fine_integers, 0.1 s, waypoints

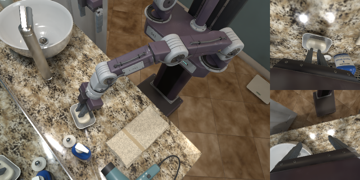R 412 -298 234, 0 0 -100, 0 100 0, 110. L 672 -36 62, 43 -11 -89, 24 97 0, 18. Camera 796 268 847, -43 -26 -87, -72 67 16
41195,-29801,23389,-6,-31401,1,11000,67211,-3574,6245,3285,26611,-823,1834

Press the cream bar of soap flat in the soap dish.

41171,-29809,23380,-5,-31407,11,11000,66927,-3600,5245,3288,26549,-837,1834
